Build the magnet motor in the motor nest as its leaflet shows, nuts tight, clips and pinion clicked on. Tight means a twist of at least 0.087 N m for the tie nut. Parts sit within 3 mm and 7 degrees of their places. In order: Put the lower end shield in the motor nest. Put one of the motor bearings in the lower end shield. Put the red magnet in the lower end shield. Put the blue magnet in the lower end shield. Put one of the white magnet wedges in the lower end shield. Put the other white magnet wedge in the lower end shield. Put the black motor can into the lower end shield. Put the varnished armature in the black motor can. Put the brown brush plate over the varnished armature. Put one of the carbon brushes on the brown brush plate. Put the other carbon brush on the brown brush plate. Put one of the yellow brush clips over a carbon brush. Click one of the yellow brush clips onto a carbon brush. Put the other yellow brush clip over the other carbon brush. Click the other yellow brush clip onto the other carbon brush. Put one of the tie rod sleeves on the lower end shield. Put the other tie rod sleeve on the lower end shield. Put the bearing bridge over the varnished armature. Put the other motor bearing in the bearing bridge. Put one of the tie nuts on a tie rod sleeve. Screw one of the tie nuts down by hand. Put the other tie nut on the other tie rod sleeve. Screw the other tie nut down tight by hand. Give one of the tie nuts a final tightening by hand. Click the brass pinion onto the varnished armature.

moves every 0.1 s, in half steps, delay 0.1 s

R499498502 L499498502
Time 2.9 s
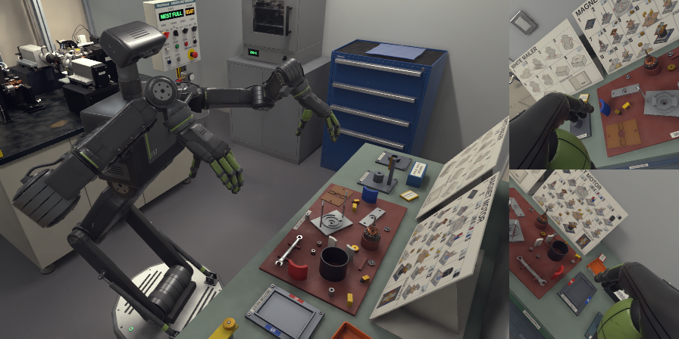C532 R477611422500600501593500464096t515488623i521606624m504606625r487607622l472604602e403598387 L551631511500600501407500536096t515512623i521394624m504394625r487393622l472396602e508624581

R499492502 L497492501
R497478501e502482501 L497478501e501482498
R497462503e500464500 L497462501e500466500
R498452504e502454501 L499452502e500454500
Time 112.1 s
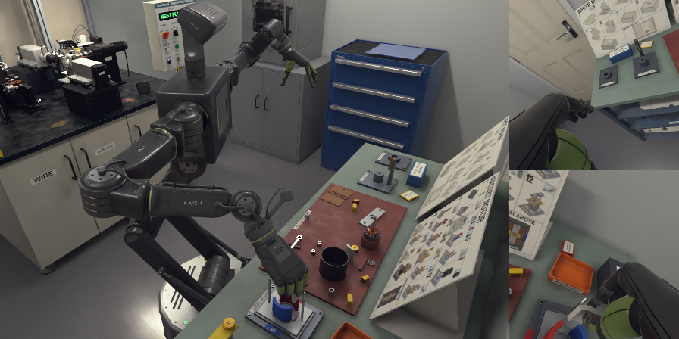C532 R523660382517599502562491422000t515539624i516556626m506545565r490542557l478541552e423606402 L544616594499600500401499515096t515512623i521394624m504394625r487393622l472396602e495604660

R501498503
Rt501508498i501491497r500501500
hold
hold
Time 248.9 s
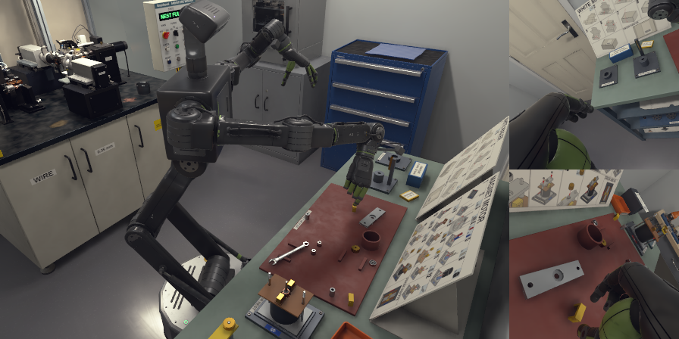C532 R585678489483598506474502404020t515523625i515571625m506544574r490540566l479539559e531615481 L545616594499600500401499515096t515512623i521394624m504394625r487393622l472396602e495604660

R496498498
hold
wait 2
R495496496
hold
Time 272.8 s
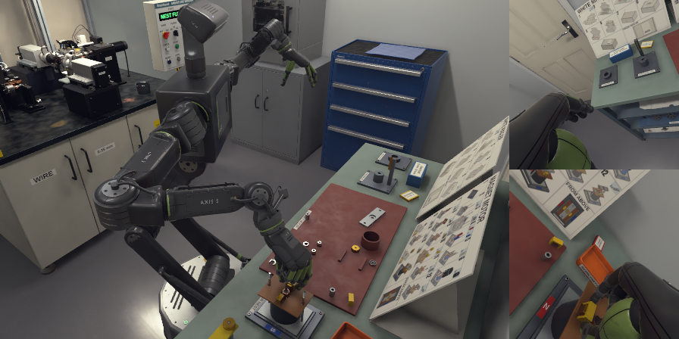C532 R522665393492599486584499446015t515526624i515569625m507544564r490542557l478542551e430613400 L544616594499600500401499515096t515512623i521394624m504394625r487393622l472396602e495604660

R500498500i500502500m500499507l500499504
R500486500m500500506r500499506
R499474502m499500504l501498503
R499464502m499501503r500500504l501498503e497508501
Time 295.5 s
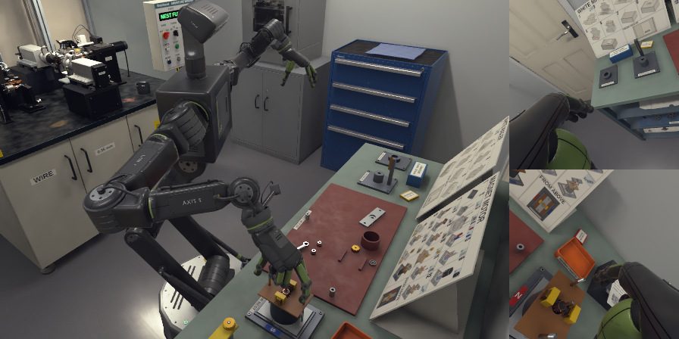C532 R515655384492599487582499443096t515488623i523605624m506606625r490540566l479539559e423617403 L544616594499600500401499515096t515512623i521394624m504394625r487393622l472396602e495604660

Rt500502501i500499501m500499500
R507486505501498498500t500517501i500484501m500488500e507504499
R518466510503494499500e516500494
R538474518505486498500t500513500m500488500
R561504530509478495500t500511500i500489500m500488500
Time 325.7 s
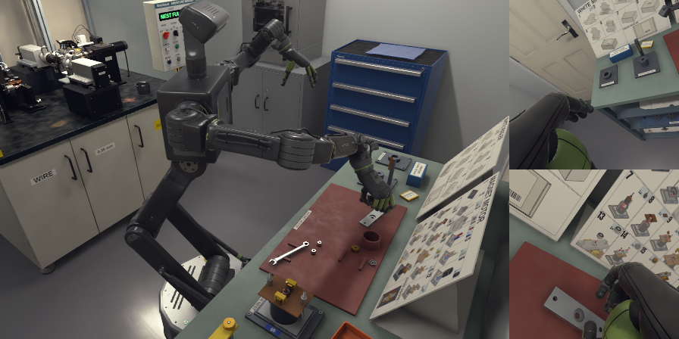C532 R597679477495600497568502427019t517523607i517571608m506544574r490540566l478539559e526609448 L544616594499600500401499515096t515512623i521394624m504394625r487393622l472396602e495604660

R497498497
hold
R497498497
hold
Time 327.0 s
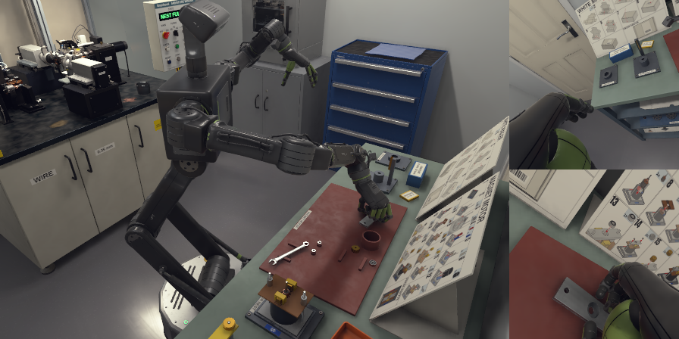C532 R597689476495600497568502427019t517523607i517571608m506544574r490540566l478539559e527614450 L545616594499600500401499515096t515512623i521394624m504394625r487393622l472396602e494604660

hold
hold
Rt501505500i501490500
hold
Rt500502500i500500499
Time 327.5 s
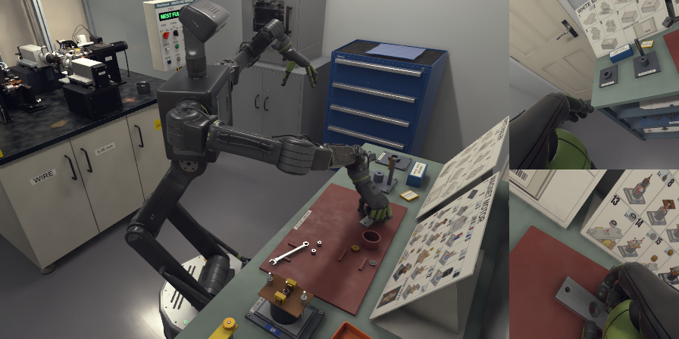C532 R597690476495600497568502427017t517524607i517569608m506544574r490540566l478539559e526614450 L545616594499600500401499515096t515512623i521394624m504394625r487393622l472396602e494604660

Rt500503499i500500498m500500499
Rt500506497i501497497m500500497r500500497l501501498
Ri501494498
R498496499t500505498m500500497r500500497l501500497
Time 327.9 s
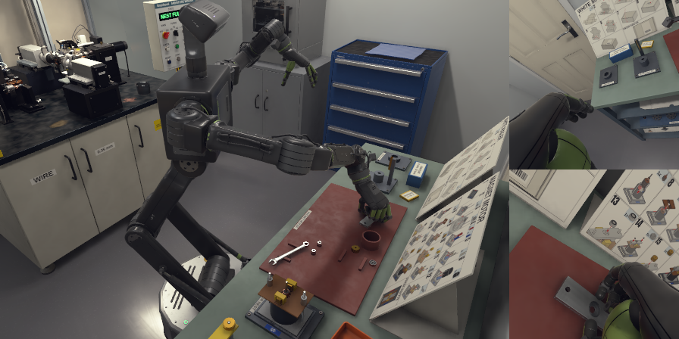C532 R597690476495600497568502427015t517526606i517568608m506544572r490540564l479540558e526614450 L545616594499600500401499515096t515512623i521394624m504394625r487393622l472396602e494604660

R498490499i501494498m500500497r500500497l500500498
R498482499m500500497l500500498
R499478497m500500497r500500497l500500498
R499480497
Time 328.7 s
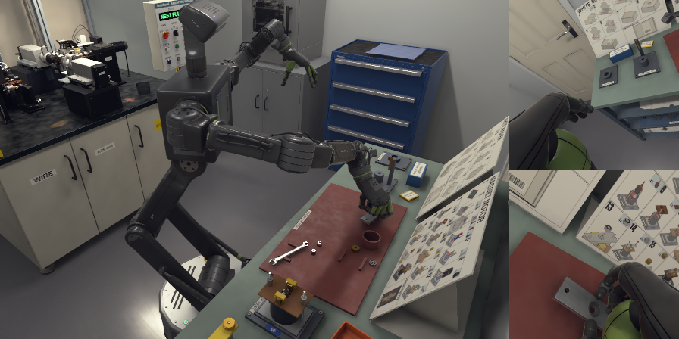C532 R597686476495600497568502427016t517525606i517568608m506544565r490541558l478541553e526612449 L545616594499600500401499515096t515512623i521394624m504394625r487393622l472396602e494604660

Rm500501498r499501498l500501498
R495484496
R492460492501498498500
R480442476501488498500
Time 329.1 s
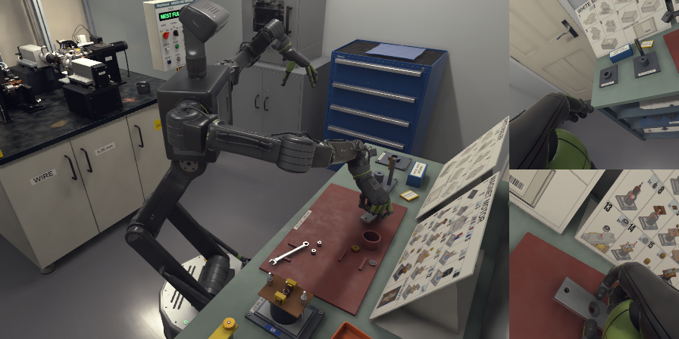C532 R596684476495600497568501427016t517525606i517568608m506545563r490542556l478542551e526611448 L545616594499600500401499515096t515512623i521394624m504394625r487393622l472396602e494604660

R460438455500476500500
R445446436500466500500e445454403
R435460427502460501500e427458396
R431470426502458501500
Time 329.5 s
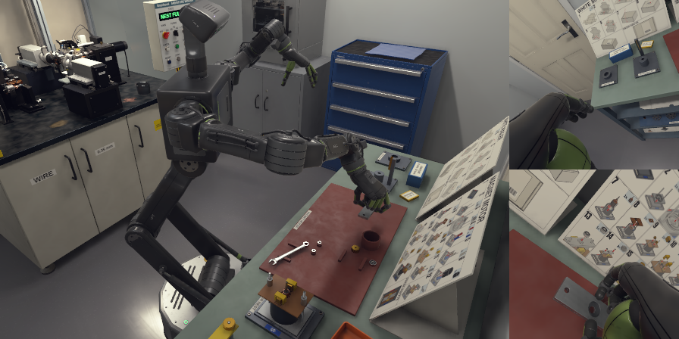C532 R588672466497600496581500441016t517525606i517568608m506545563r490542556l478542551e519603433 L545616594499600500401499515096t515512623i521394624m504394625r487393622l472396602e494604660

R431474426502456501500
R430474423501456503500
R430474423499458502500
R432474424500458500500
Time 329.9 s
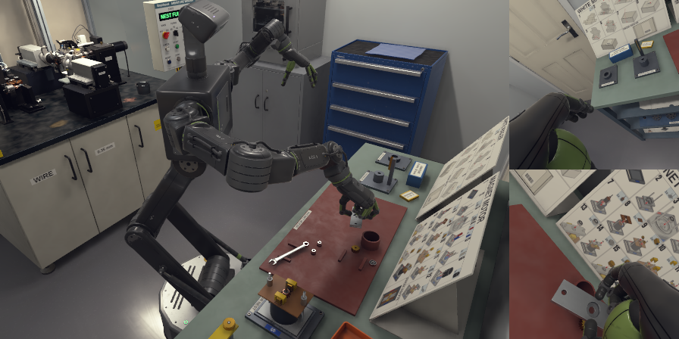C532 R573667450498600496595500470016t517525606i518568608m506545563r490542556l478542551e498599412 L545616594499600500401499515096t515512623i521394624m504394625r487393622l472396602e494604660

R432476424502456501500
R430476423502456501500
R432474424502456501500
R431474426501456503500
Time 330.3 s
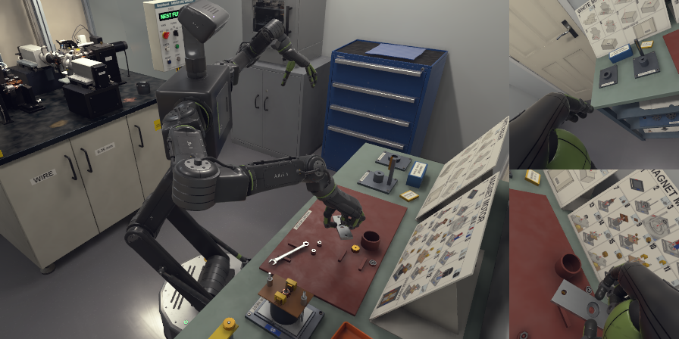C532 R559661433501600496600499502016t517525606i518568608m506545563r490542556l478542551e471600399 L544616594499600500401499515096t515512623i521394624m504394625r487393622l472396602e494604660

R431474426499456502500
R434474425500456500500
R432476424500456500500
R432474424499456502500
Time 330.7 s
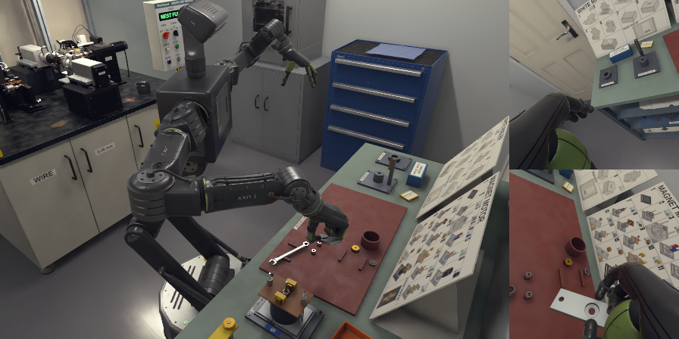C532 R545656417503600496594498533016t517525606i518568608m506545563r490542556l478542551e449604397 L544616594499600500401499515096t515512623i521394624m504394625r487393622l472396602e495604660

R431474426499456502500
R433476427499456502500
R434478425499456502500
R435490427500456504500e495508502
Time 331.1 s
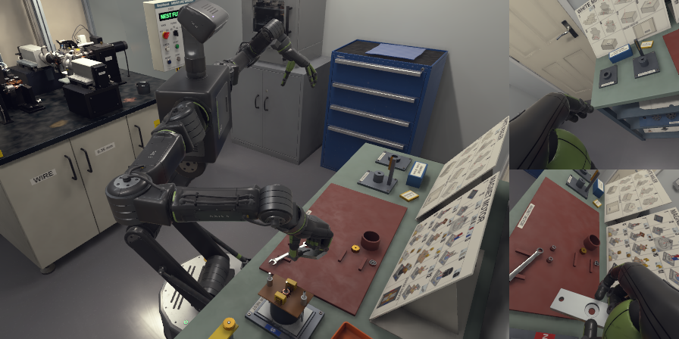C532 R530651400505600496579498561016t517525606i518568608m506545563r490542556l478542551e438607398 L544616594499600500401499515096t515512623i521394624m504394625r487393622l472396602e495604660

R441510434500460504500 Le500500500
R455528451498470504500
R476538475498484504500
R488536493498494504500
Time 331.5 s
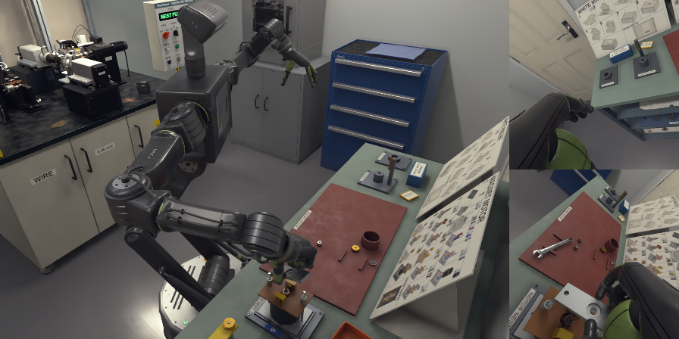C532 R520654388506600497562499578014t517527606i518567607m506545563r490542556l478542551e438608398 L544616593499600500401499515096t515512623i521394624m504394625r487393622l472396602e495604660

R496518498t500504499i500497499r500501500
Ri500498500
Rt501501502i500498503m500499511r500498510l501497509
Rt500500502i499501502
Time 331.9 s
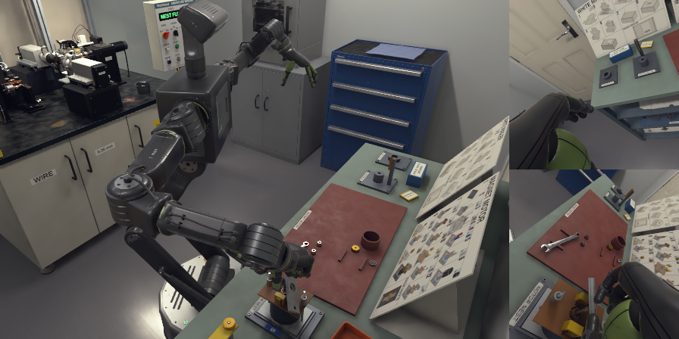C532 R519658387505600497561500579006t517532604i518561606m506545563r490542556l478542551e438608398 L544616594499600500401499515096t515512623i521394624m504394625r487393622l472396602e495604660

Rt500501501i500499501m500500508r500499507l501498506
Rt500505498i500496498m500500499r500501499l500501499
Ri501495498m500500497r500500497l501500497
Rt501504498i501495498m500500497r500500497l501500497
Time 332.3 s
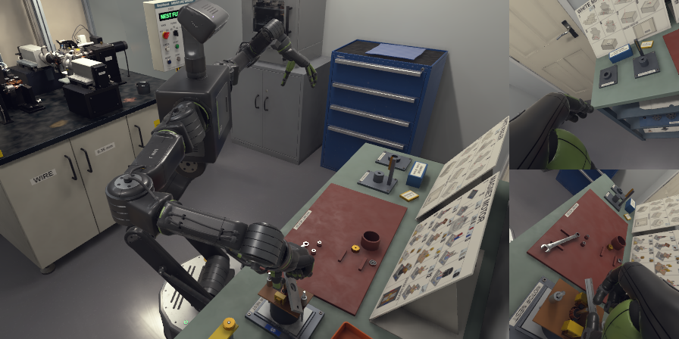C532 R519658387505600497561500579001t518535605i518559606m506543572r490541564l479539558e438608398 L544616593499600500401499515096t515512623i521394624m504394625r487393622l472396602e495604660

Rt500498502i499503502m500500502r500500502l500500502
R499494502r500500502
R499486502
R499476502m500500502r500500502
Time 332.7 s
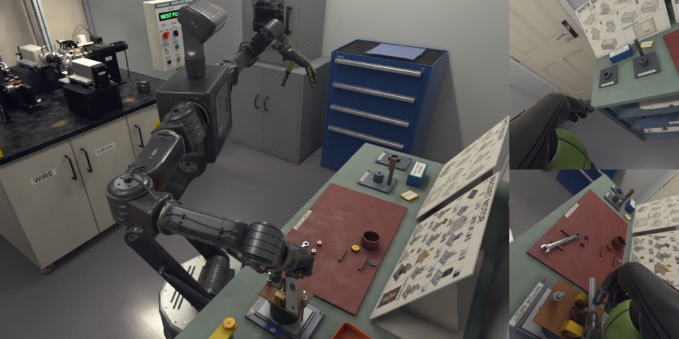C532 R519658387505600497561500579002t518534606i518560607m506543572r490540564l479539559e438608398 L544616593499600500401499515096t515512623i521394624m504394625r487393622l472396602e495604660

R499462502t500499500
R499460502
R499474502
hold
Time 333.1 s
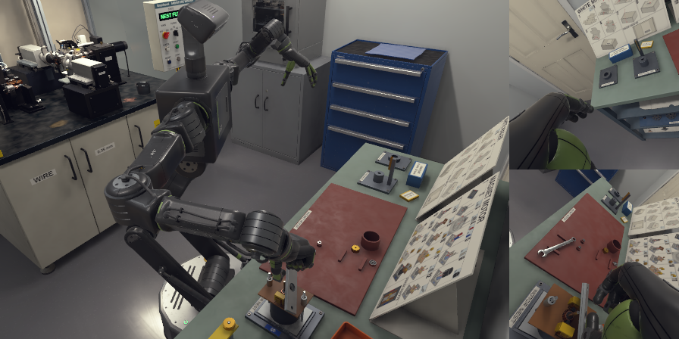C532 R519651387505600496561500579004t518533606i518561608m506543574r490540566l478539559e438608398 L544616594499600500401499515096t515512623i521394624m504394625r487393622l472396602e495604660

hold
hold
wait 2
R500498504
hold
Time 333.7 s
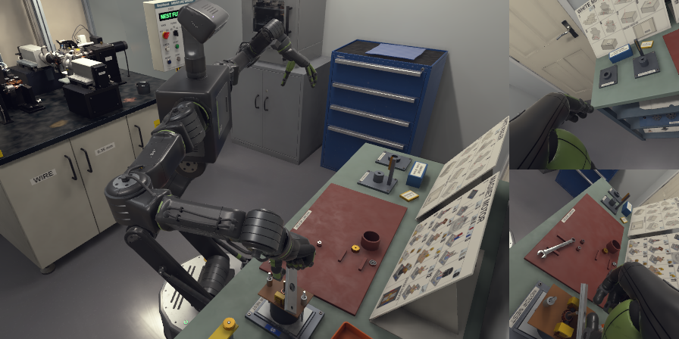C532 R519651387505600497561500579004t518533606i518561608m506543574r490540566l478539559e438607398 L544616593499600500401499515096t515512623i521394624m504394625r487393622l472396602e495604660

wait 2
Rt500498502i499502503
Rt500489511i497513513
Rt501473518i496530517
Rt499464514i497538510
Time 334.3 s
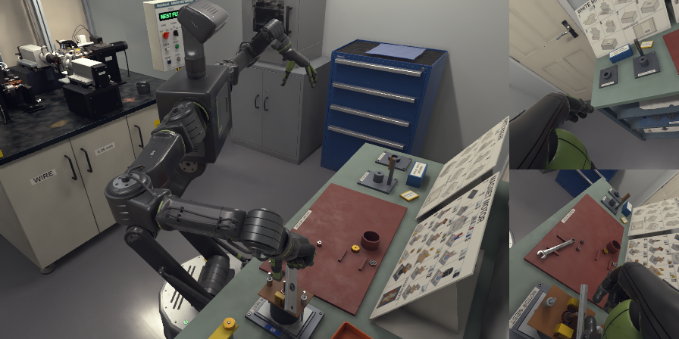C532 R519651387505600497561500579015t518527614i516570618m506543574r490540566l478539559e438607398 L544616593499600500401499515096t515512623i521394624m504394625r487393622l472396602e495604660

Rt498467506i501526503
Rt499484500
Rt498493498i501504499
Rt499497499i500503499
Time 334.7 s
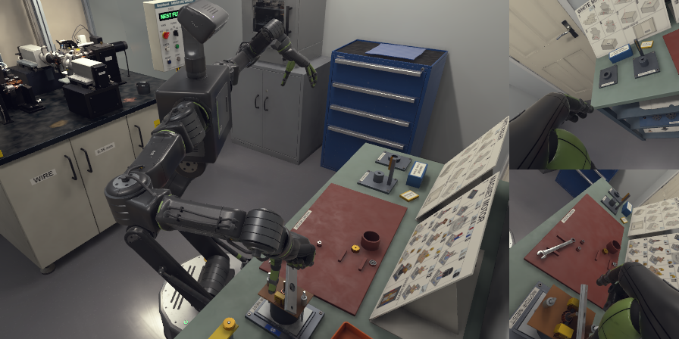C532 R519651387505600497561500579067t517491624i515603625m506543574r490540566l478539559e438607398 L544616593499600500401499515096t515512623i521394624m504394625r487393622l472396602e495604660

hold
hold
hold
R512498503491510511500t500504501i500498501
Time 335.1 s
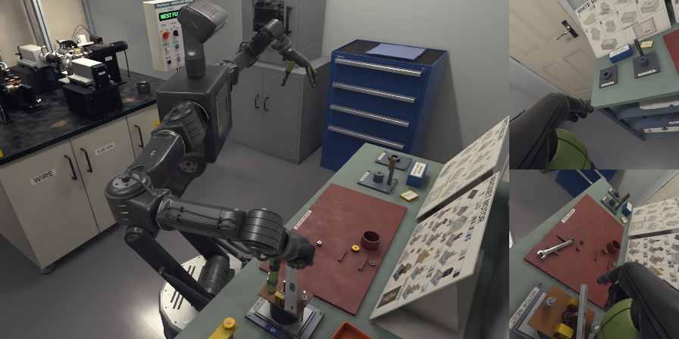C532 R519651387505600497561500579071t515488623i515605624m506543574r490540566l478539559e438607398 L544616593499600500401499515096t515512623i521394624m504394625r487393622l472396602e495604660

R524498506480522522500t500516501i500489501
R531496509475528529500t500516501i500489501
R533496509476530531500t500512500i500486500
R534496508477530534500t500512500i500487500
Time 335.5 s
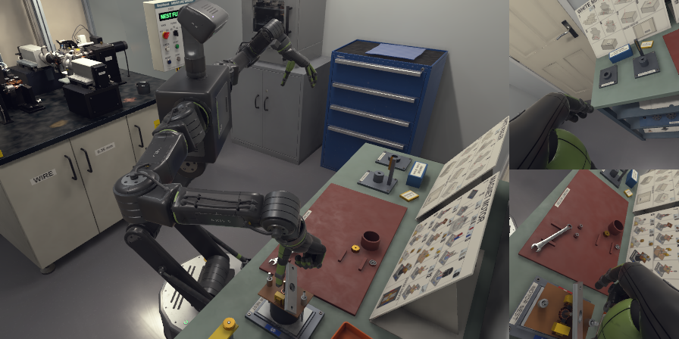C532 R523651388486598484571521567050t516503624i515594625m506543574r490540566l478539559e443606397 L544616594499600500401499515096t515512623i521394624m504394625r487393622l472396602e495604660

R532498507478530536500t500514500i500486500
R533498505480532537500t500513500i500487500
R531500504483532536500t500503500i500496500
R529502503485532537500t500511498i501489499m500500498r500500498l500500499
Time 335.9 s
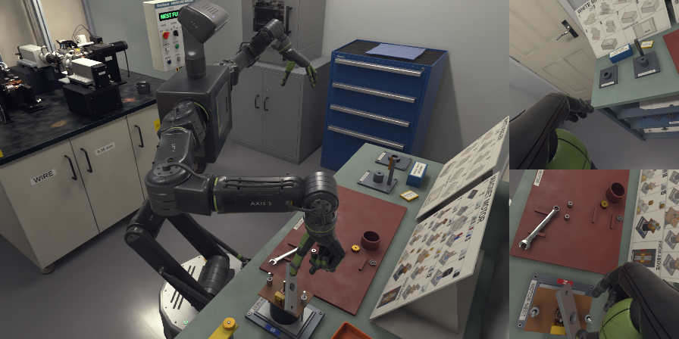C532 R529651389456587478574549545028t515518624i515577625m506543574r490540566l478539559e459601397 L544616594499600500401499515096t515512623i521394624m504394625r487393622l472396602e495604660

R523506503487530536500t500501500i500497500m500501500r501500500l500500501e585480520
R503516499492522525500r500500501
R483524495495510511500t501509499i501489499m500500499r500500499l501500499
R479518493498504504500t500499500i500501500m500500501r499500500l501500500
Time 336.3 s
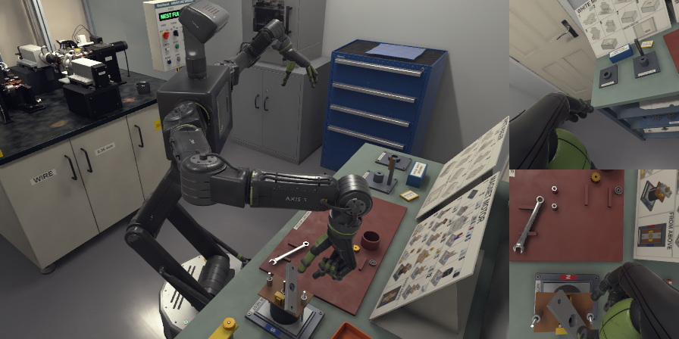C532 R532653389434573483568568528023t515520624i515573625m506544573r490540566l478539560e475598401 L545616594499600500401499515096t515512623i521394624m504394625r487393622l472396602e495604660

hold
R497498501r500500501
hold
hold
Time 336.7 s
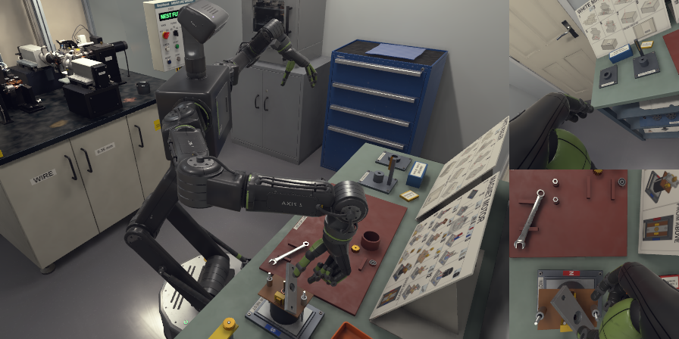C532 R529655388433573483568568527024t515520624i515574625m506544574r490540566l479539560e474599400 L544616593499600500401499515096t515512623i521394624m504394625r487393622l472396602e495604660

hold
hold
hold
hold
R496496500
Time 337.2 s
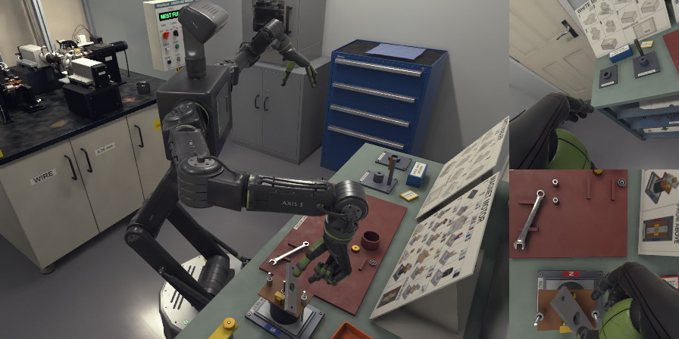C532 R530655388433573483568568527024t515520624i515574625m506544574r490540566l479539560e474599400 L544616594499600500401499515096t515512623i521394624m504394625r487393622l472396602e495604660

hold
hold
hold
R493506497498508499500
R485512494497516501500
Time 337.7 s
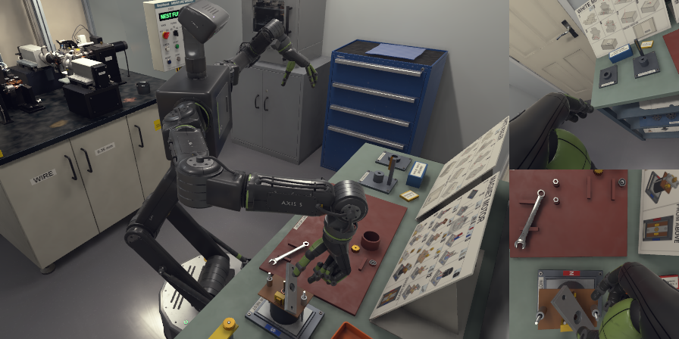C532 R529655388434573483568568527024t515520624i515574625m506544574r490540566l479539560e473599400 L545616594499600500401499515096t515512623i521394624m504394625r487393622l472396602e495604660

R481516494497520501500
R483512495498518499500
R491506496498510499500
R496500498500504500500
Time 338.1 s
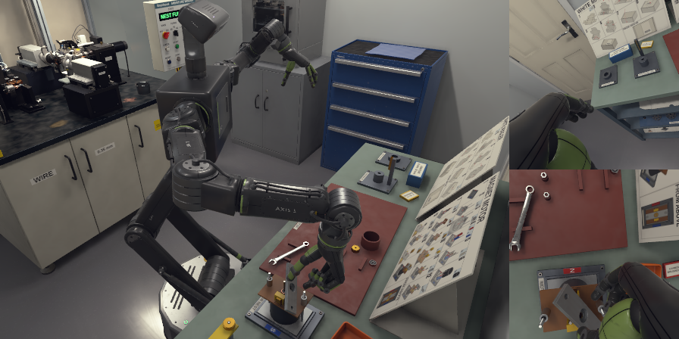C532 R526658387431572491570569517024t515520624i515574625m506544574r490540566l479539560e471600399 L544616594499600500401499515096t515512623i521394624m504394625r487393622l472396602e495604660

hold
R498498504
R497498503
R491504501
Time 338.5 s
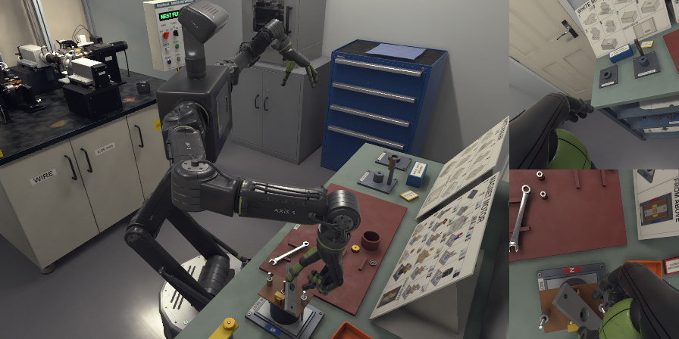C532 R526658387431572492571569516024t515520624i515574625m506544574r490540566l479539560e471600399 L545616594499600500401499515096t515512623i521394624m504394625r487393622l472396602e495604660

R487508501
R485510500
R487510499501500498500
R489508500
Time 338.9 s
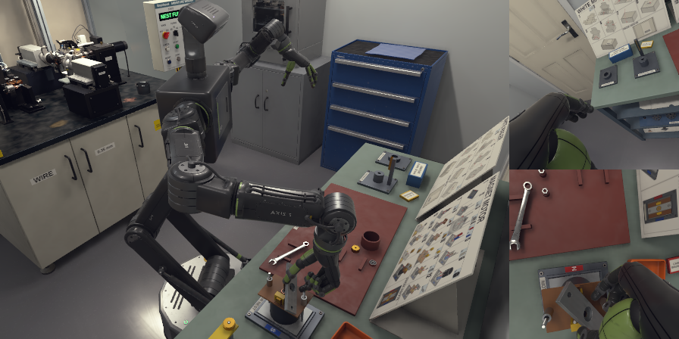C532 R524660387431572492571569516024t515520624i515574625m506544574r490540566l479539560e468601399 L544616594499600500401499515096t515512623i521394624m504394625r487393622l472396602e495604660

R491504501
hold
R497500501
R497498501
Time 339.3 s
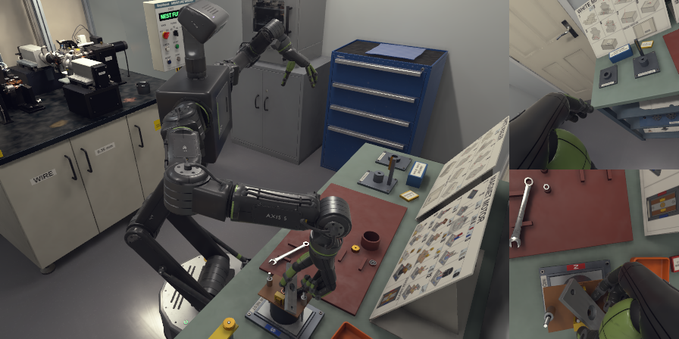C532 R523662387432573492571569516024t515520624i515574625m506544574r490540566l479539560e467602398 L545616594499600500401499515096t515512623i521394624m504394625r487393622l472396602e495604660

hold
Rt500506500i500495500
Rt500502500i500497500
Rt500507499i500495499m500500499r500500499l500500499
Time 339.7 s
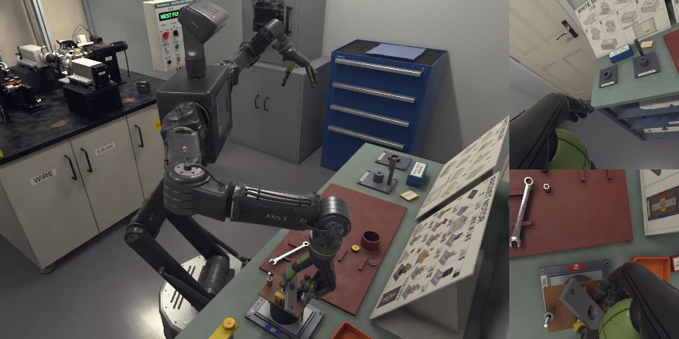C532 R522662386432573492571569516021t515522624i515572625m506544574r490540566l479539560e467602398 L545616594499600500401499515096t515512623i521394624m504394625r487393622l472396602e495604660

Rt500504500i500497500m500499500r500500501l500499500
Rm500500501r500500501l500499500
Rt500501500i500500501m500500501r500500501
Rt501508498i501492498m500500498r500500498l500501498
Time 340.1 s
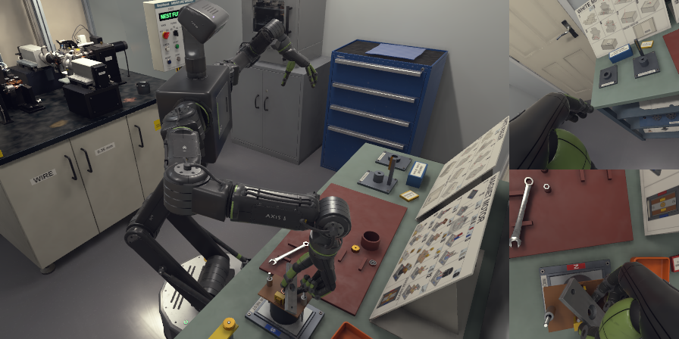C532 R522662387432573492571569516017t515525624i515570625m506543575r490540567l479538560e467602398 L544616594499600500401499515096t515512623i521394624m504394625r487393622l472396602e495604660

Rt501516496i502485496m500500497r500500497l501500497
Rt501518495i502483495m500500497r500500497l501501497
Rt501519495i502482495m500500497r500500497l501501497
Rm500500497r500500497
Rm500500497r500500497l500500498
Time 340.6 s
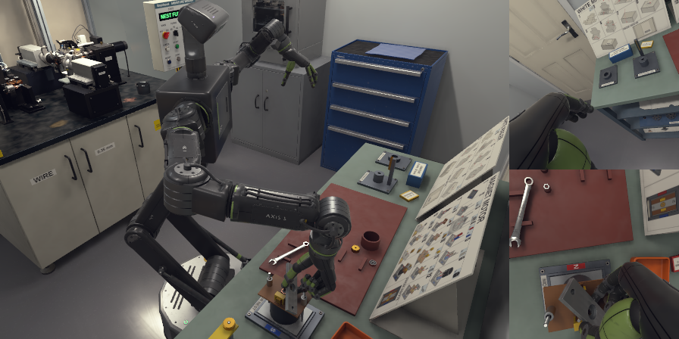C532 R522662386432573492571569516014t515526624i516568625m506543571r490540563l479540556e467602398 L545616593499600500401499515096t515512623i521394624m504394625r487393622l472396602e495604660

Rm500500497r500500497l500500498
hold
Rm500500497r500501497l500501498
R499496502
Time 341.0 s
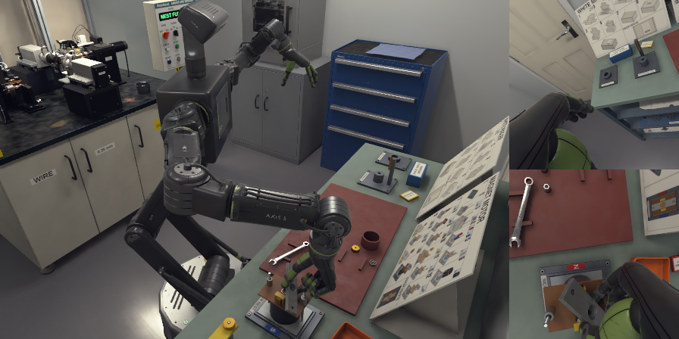C532 R523662387432573492571569516014t515526624i516568625m507543567r490540560l479540554e467602398 L545616594499600500401499515096t515512623i521394624m504394625r487393622l472396602e495604660

R502492501m500500497l500501498
R503488499t502519495m500501498r500501498
R502484501
R499482502
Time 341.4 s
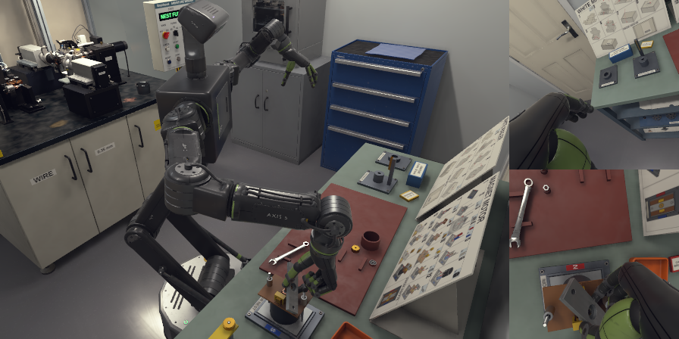C532 R523661386432573492571569516014t515527624i515568625m507544564r490541557l478541551e467602398 L545616593499600500401499515096t515512623i521394624m504394625r487393622l472396602e495604660

R497480501m500501499r499502499l500501500
R497484501
hold
hold
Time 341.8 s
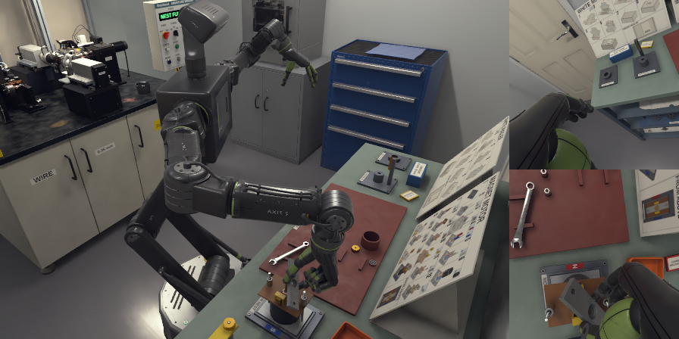C532 R523658386432573492571568516015t515527624i515568625m507545563r490543556l478542551e467601398 L545616594499600500401499515096t515512623i521394624m504394625r487393622l472396602e495604660

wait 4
R499498502
hold
hold
hold
R496488505498490490500
R493480506497478481500
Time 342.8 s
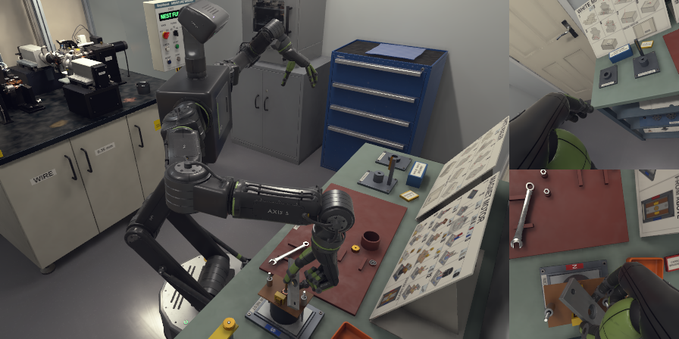C532 R523658386432573492571569516015t515527624i515568625m507545563r490543556l478542551e467601398 L545616593499600500401499515096t515512623i521394624m504394625r487393622l472396602e495604660

R489476506497472477500
R486476507497472475500
R489476506498472473500
R490478504500472474500
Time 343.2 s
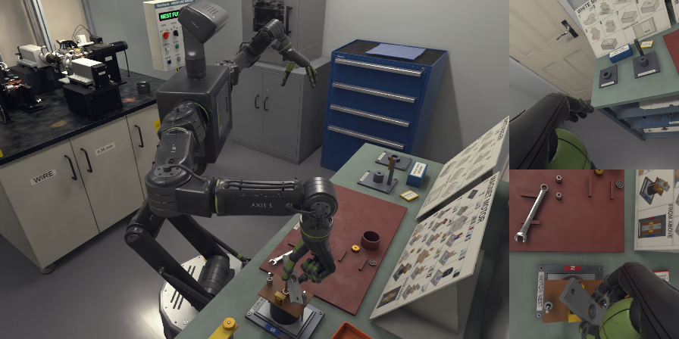C532 R522654387447582479577557528015t515527624i515568625m507545563r490543556l478542551e457602397 L544616594499600500401499515096t515512623i521394624m504394625r487393622l472396602e495604660

R490484504502472475500
R490490504503472473500
R490494504503472473500
R490498504503474473500
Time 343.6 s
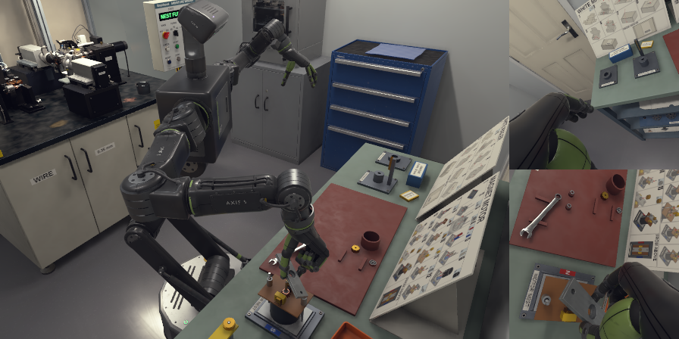C532 R521651387470590470580541544015t515527624i515568625m507545563r490543556l478542551e445605397 L544616594499600500401499515096t515512623i521394624m504394625r487393622l472396602e495604660

R490500504503474473500
R488500504505474472500
R488500504507476473500e453524513
R488500502507476473500e462526512
